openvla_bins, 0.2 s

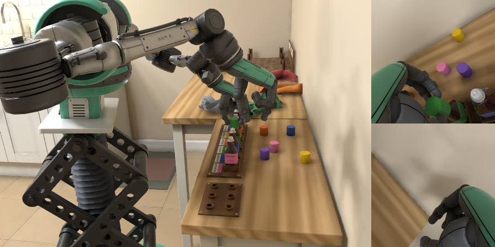R 151 -17 782, 7 93 36, 99 -10 7, 11, tips 15 29 124, 15 65 126, 6 44 74, -10 40 66, -21 39 60. L 156 -9 1159, 6 93 36, -100 6 1, 24, tips 16 -25 124, 24 -65 125, 6 -64 125, -10 -40 64, -21 -39 58. Camera 524, -7 -93 -35

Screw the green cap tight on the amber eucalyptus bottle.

128 128 128 128 128 128 27 128 128 128 128 128 128 128 128 128 128 128 128 128 128 128 128 128 128 131 181 148 54 128 128 128 128 128 128 128 128 128 128 127 127 128 128 128
